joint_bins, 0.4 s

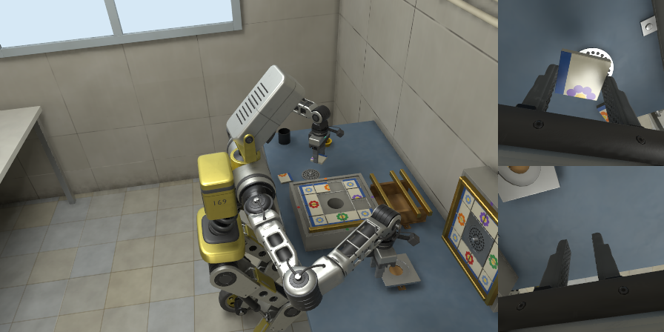R joints 103 85 -89 113 97 -102 32, 353 -398 163, 0 0 -100, -5 -100 0, 28. L joints 99 64 -99 118 93 -88 12, 384 262 99, 0 1 -100, -67 -74 -1, 55. Torso joints 324. Base. Camera -69 -1103 1161, 8 79 -61, 98 -16 -8

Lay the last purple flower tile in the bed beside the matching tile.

129 128 129 128 129 127 128 65 132 62 134 104 142 128 112 105 126 128 128 128
